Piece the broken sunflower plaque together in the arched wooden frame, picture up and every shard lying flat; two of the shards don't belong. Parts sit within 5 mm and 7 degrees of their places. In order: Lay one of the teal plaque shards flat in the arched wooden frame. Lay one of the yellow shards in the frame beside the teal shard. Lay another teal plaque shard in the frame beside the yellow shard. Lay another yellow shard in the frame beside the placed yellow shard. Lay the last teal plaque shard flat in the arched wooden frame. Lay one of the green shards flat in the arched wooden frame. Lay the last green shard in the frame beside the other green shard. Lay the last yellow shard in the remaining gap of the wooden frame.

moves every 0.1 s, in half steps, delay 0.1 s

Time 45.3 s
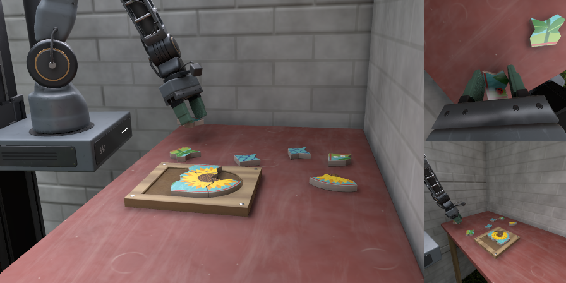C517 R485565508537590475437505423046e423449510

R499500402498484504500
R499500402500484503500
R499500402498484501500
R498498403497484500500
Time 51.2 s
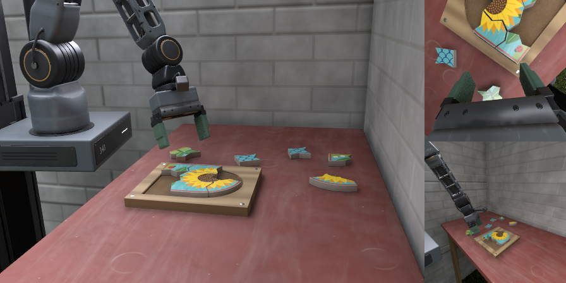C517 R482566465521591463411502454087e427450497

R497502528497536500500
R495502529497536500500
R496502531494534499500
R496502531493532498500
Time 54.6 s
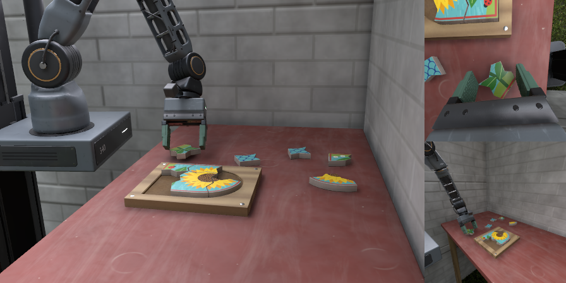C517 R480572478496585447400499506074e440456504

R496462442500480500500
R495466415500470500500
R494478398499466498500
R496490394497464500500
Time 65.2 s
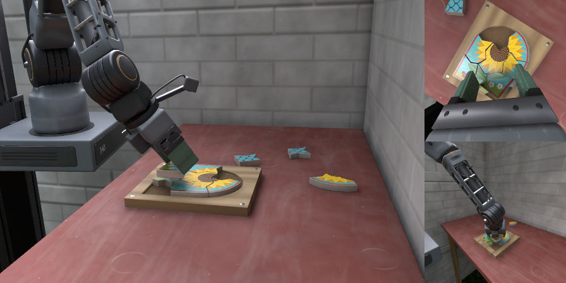C517 R480565429551582527551497414071e426461464

R475510487505488504500
R488506494504494502500
R496504498
hold
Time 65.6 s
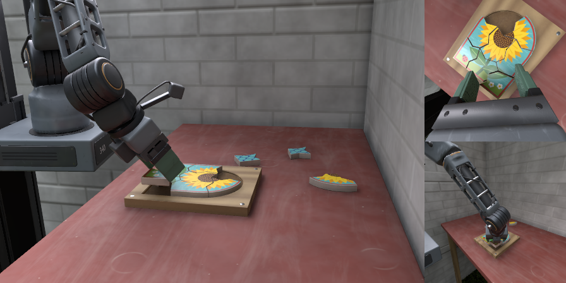C517 R476567428548582532556500417071e425463461

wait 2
R499502498
R499508498
R500512497
R502512499
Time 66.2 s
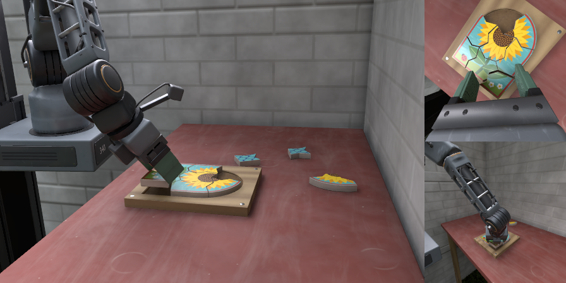C517 R476568427548582532556500417071e425464460

R501512502
R500512503
R501510502
R501506502
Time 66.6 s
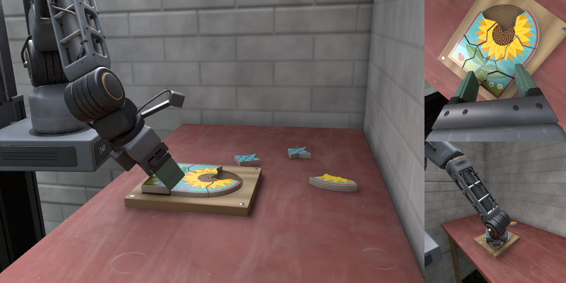C517 R476571428548582532556500417071e426465459

R500504500
hold
hold
hold
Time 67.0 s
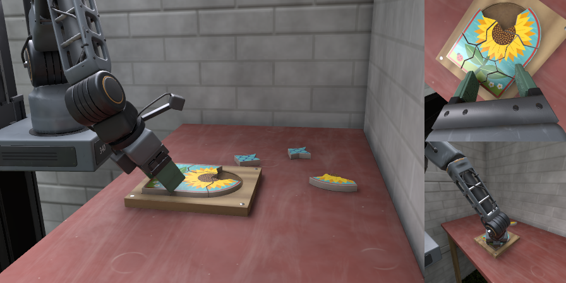C517 R476572428548582532556500417071e426465459

R500500500500500500510
R500500500500500500506
hold
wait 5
R500492500
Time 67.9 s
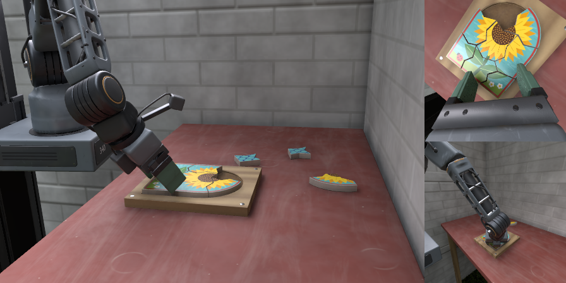C517 R476571428548582532556500417077e426465459

R501484502497500500500
R507478502495504496500
R517474502492510493491
R536474505489518493500
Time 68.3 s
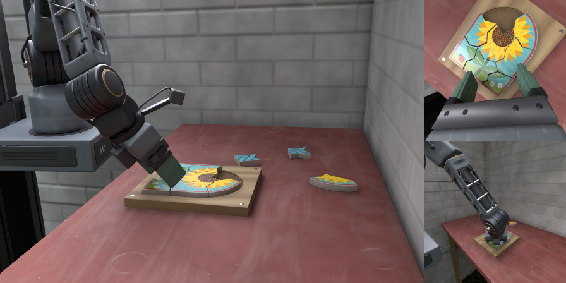C517 R477568428550582529554497416077e425462462

R555480505489526493500
R568490506489532493500
R572498505489536493500
R575500505491536495500
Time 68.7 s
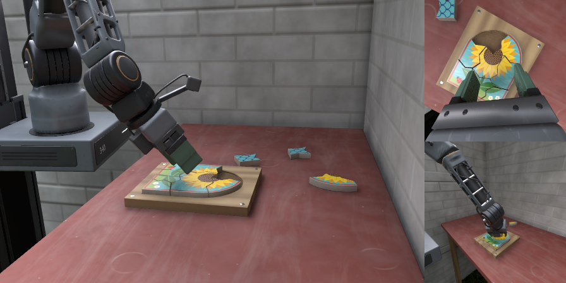C517 R490565429558581511535487407068e429460468

R576502507492536496500
R578502505492536496500
R578500505493536498500
R575500505494536499500
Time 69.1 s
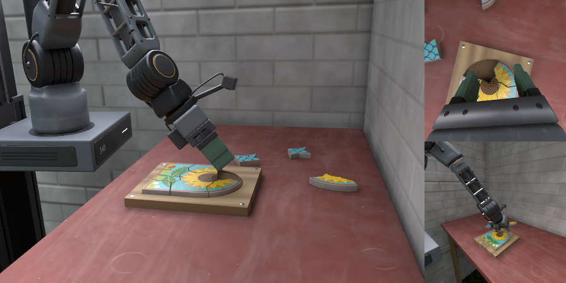C517 R507565430560579489508481402068e437461473

R575502505496538498500
R574502503499538498500
R571500503500538497500
R568498503502536499500
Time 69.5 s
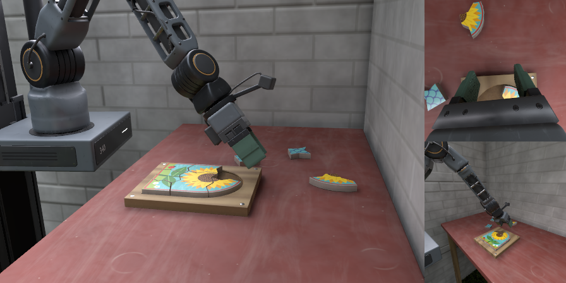C517 R523566431555578471479479404068e447466477

R564498504503534498500
R562498502508534497500
R562500502509536495500
R560500502510536497500
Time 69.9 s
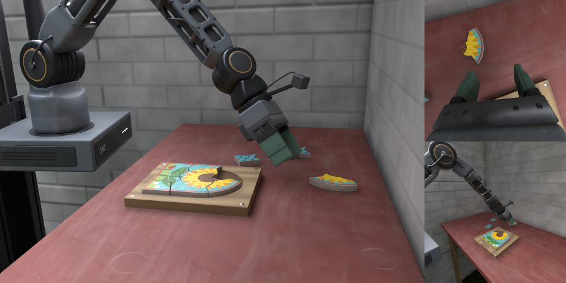C517 R537566432547579460454483413068e456473479

R557502501512534496500
R552506502514532495500
R550510502516530495500
R542514502515524496500
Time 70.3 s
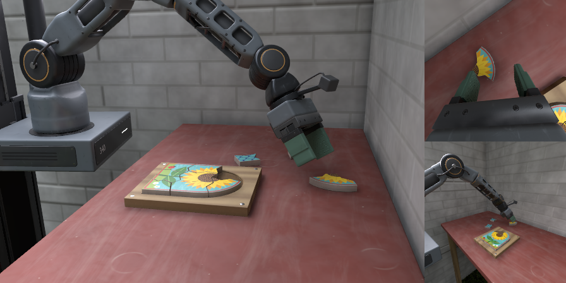C517 R549567433538582457433493427068e464483480

R530516502512518496500
R518514501508510497500
R510510500504504499500
R504506499
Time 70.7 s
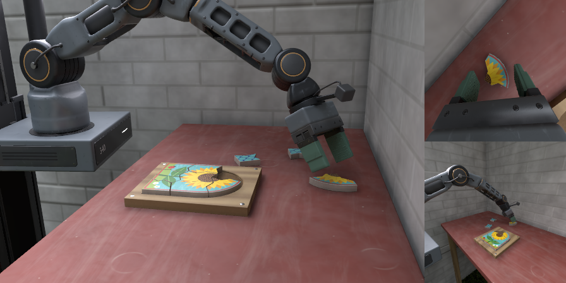C517 R555570433535585460424500435068e467489479

hold
hold
R499506498500502500500
R499512498
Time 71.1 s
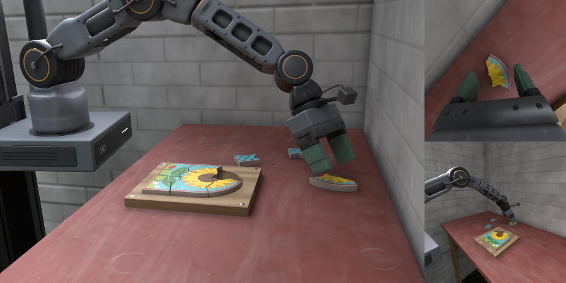C517 R555571433535585460424500435068e468490479

R500518500
R498520501
R498518501
R500512500502500499460
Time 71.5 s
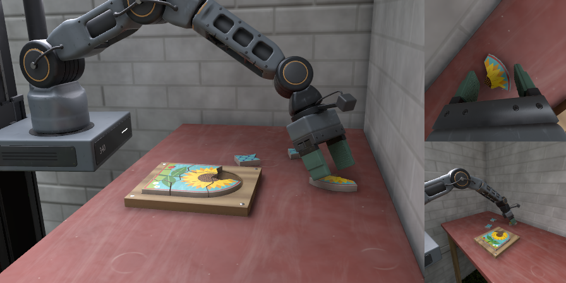C517 R555575433534585460424500436068e468492479

R502504499502500499460
R501500502500500500460
R501500502498500501460
R500500500500500500460
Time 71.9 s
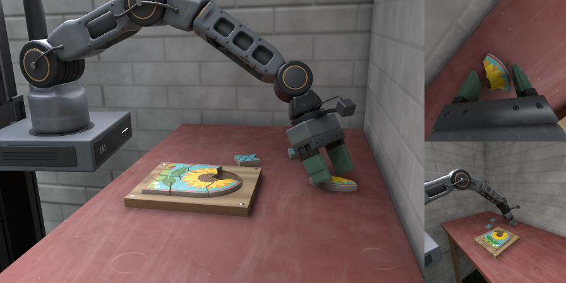C517 R555575433534585460424501436057e469492479

R500500500500500500490
R500500500500500500490
R500500500500500500490
hold
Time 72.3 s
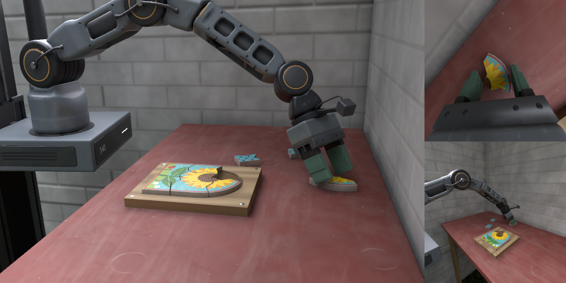C517 R555576433535585460424501436056e469492479

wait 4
R500492500
R500482500499498498500
R498468501496496498500
R494460502493492498500
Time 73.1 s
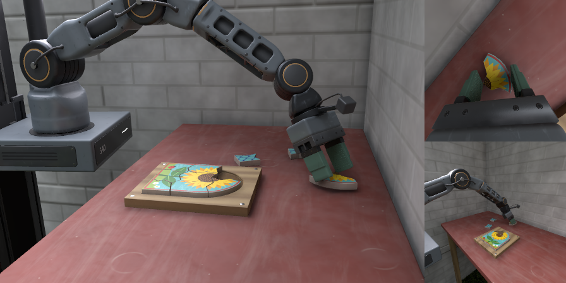C517 R555573433535584460424501435056e467490479

R488460501489484499500
R484466502485476497500
R480478503483470498500
R478490504483466501500
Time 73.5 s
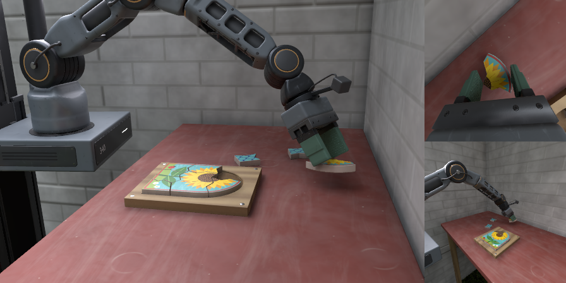C517 R553565433543580457434495425056e462481480

R478496504484466502500
R477498503486466501500
R477500503488466501500
R475500504490464500500
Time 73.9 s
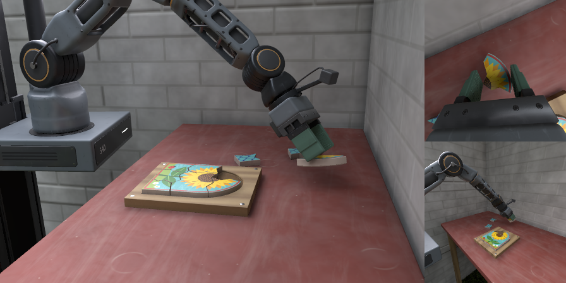C517 R548564434553575461456485411056e458475480

R475500504490464500500
R472500504490464500500
R472500504493464501500
R472500504494464499500
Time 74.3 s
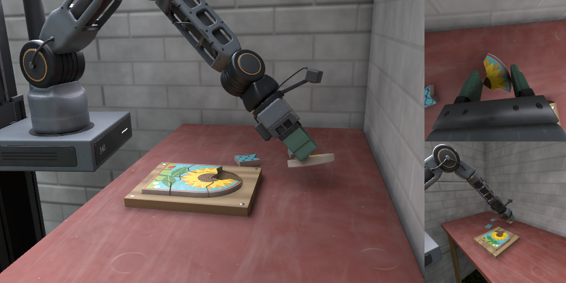C517 R542564435563573472482478404056e453472477

R472500504496464501500
R472500504496464501500
R471500502497462500500
R471500502497462500500
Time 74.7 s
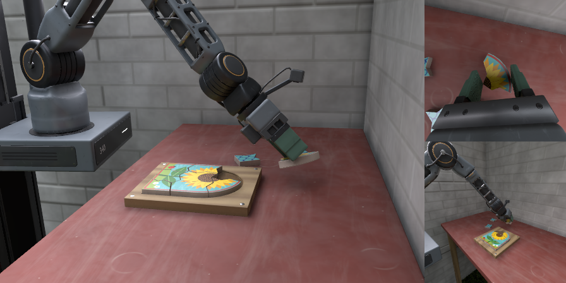C517 R536564436568572488510475404056e449470474

R471500502498464501500
R471500502498464501500
R471500502498462501500
R471500502500462503500
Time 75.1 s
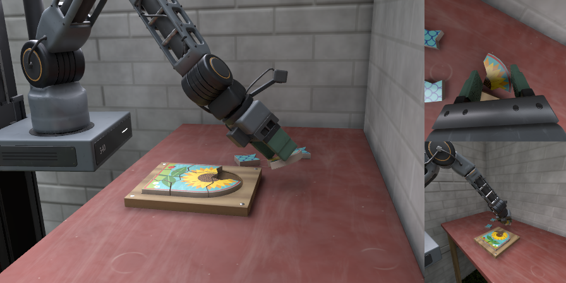C517 R529564436569572507536473411056e446469469

R471500502500464503500
R471500502500464503500
R473500501498464504500
R473500501499464506500
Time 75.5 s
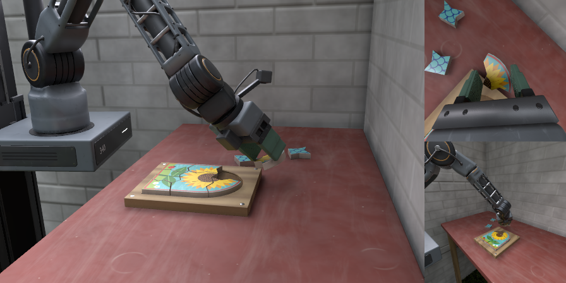C517 R523564437563574525561474425056e444471466

R473500501499464508500
R473500501499464508500
R473500501499464508500
R474500500499464508500
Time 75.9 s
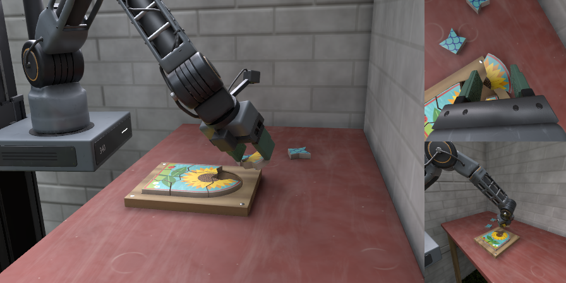C517 R517564437549577540581477445056e444473463

R476500501497464510500
R476500501497464512500
R476502501497466512500
R474502500498466514500
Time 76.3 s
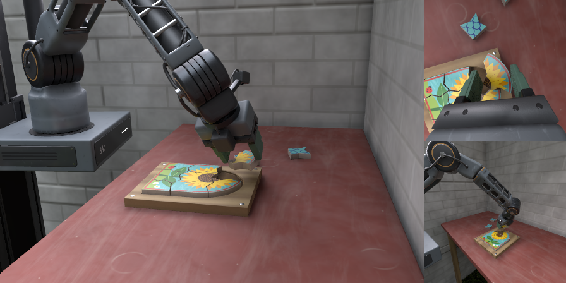C517 R511564437530581550594484470056e446476461

R476502498497468515500
R479504499497470515500
R483508501498474514500
R486510501500482513500
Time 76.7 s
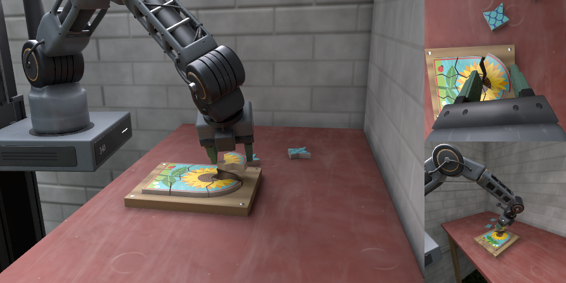C517 R506565437508584553600494493056e449480460

R493508501499490508500
R497506500501494504500
hold
hold
